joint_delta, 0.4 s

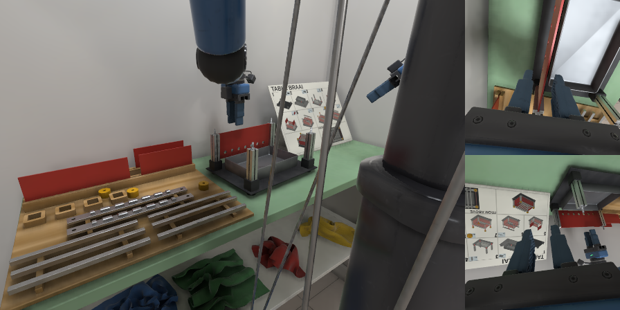R joints 47 2 109 48 -108 -78, 432 -362 251, 47 53 -70, -75 66 0, 26. L joints -17 21 80 1 -101 133, 545 67 168, 1 -2 -100, -90 -43 0, 30. Torso joints 845. Base. Camera -283 260 362, 91 -20 -35, -22 -98 0

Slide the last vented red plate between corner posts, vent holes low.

R500501498500500500500 L585434606511463408500 B500500500
